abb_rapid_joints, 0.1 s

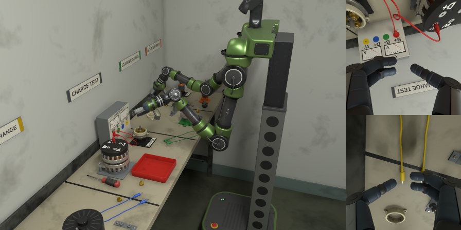R joints 14 35 70 23 -73 144, 718 -334 47, 0 0 -100, -93 -37 0, 25, tips 0 -22 130, 12 21 131, -12 21 131. L joints 5 2 137 -41 -71 -100, 580 330 258, 83 8 -55, 10 95 29, 26, tips 0 22 130, 12 -21 131, -12 -21 130. Torso joints 619. Base. Camera -121 1607 964, 32 -84 -44, -94 -35 -2
T_ROB_R: MoveAbsJ [13.7,35.2,70.4,23.1,-72.7,143.9], vmax, fine, tool0;
T_ROB_R: g_MoveTo 25.3;
T_ROB_R: Set_thumb [0.0,-21.9,129.7];
T_ROB_R: Set_index [11.5,20.5,130.7];
T_ROB_R: Set_middle [-11.5,20.5,130.7];
T_ROB_L: MoveAbsJ [4.6,2.0,136.8,-40.5,-71.3,-99.6], vmax, fine, tool0;
T_ROB_L: g_MoveTo 25.8;
T_ROB_L: Set_thumb [0.0,22.1,129.7];
T_ROB_L: Set_index [11.5,-21.0,130.5];
T_ROB_L: Set_middle [-11.5,-20.7,130.4];
Set_torso [618.9];
Set_base [0.0,0.0,0.0];

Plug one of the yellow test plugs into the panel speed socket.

T_ROB_R: MoveAbsJ [13.5,35.0,68.1,23.3,-70.3,143.1], vmax, fine, tool0;
T_ROB_R: g_MoveTo 25.5;
T_ROB_R: Set_thumb [0.0,-22.1,129.8];
T_ROB_R: Set_index [11.5,20.8,130.7];
T_ROB_R: Set_middle [-11.5,20.8,130.7];
T_ROB_L: g_MoveTo 25.9;
T_ROB_L: Set_thumb [0.0,22.4,129.3];
T_ROB_L: Set_index [11.5,-20.7,130.5];
T_ROB_L: Set_middle [-11.5,-21.6,130.1];
